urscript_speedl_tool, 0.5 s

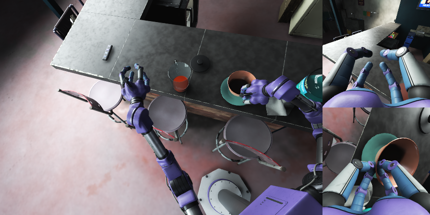R 341 993 405, -23 93 29, 59 -11 80, 3, tips 0 -12 177, 10 0 178, 1 10 176, -10 -2 177. L -255 747 473, -16 17 97, 61 -76 23, 38, tips 0 29 179, 28 0 178, 0 -29 179, -29 0 179. Camera 1096, -14 93 33, 99 15 0

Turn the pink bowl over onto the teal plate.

speedl(in_tool([-0.011, -0.005, 0.032, -0.01, 0.02, 0.06]), a=5) # right
rq_move(255) # right
set_thumb([0.000, 0.000, 0.000]) # right
set_index([0.000, -0.004, 0.000]) # right
set_middle([-0.002, 0.001, 0.000]) # right
set_ring([0.000, 0.000, 0.000]) # right
speedl(in_tool([0.000, 0.000, 0.000, 0.00, 0.00, 0.00]), a=5) # left
rq_move(205) # left
set_thumb([0.000, 0.000, 0.000]) # left
set_index([0.000, 0.000, 0.000]) # left
set_middle([0.000, 0.000, 0.000]) # left
set_ring([0.000, 0.000, 0.000]) # left
